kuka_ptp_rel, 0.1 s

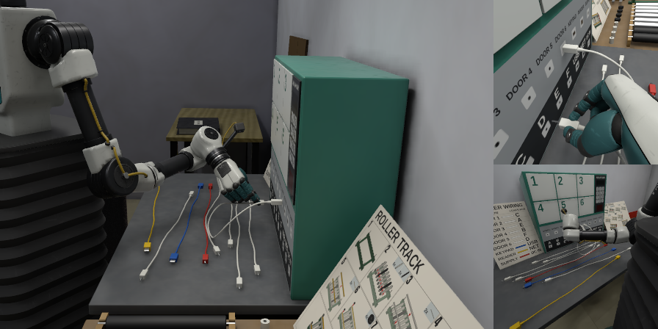R joints 0 19 94 -35 -101 149, 351 -504 915, 42 -51 -75, -77 -64 0, 0, tips 16 37 123, 16 59 125, 7 45 63, -10 43 56, -22 42 51. Torso joints 432. Base. Camera -676 -1223 1386, 77 57 -28, 60 -80 2

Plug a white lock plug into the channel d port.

PTP_REL {A1 0.29, A2 -0.41, A3 -2.71, A4 -0.26, A5 2.04, A6 1.35}
GRIP(0.0)
